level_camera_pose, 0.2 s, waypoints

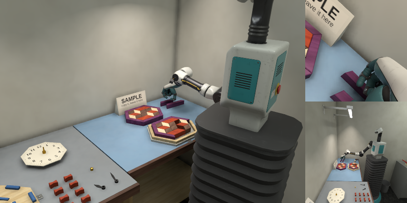R 118 675 1603, 0 100 -1, -73 1 69, 15, tips 17 25 106, 18 66 107, 6 43 73, -10 40 66, -21 39 59. Base. Camera 730, 1 39 92, 100 -2 0
R530669651500600499427501569015t500500500i500500500m500500500r500500500l500500500 B500500500

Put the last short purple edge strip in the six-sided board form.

R526671661500600500438500579015t500501500i500503500m500500501r500500501
